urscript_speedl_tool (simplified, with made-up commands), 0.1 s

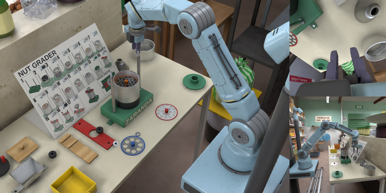R -33 918 1221, 0 100 -1, -52 1 85, 24. Base. Camera 1091, 0 70 71, 100 0 0

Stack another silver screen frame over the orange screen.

speedl(in_tool([-0.194, 0.116, 0.069, -0.06, -0.05, -0.42]), a=5)
rq_move(171)
set_base([0.000, 0.000, 0.00])
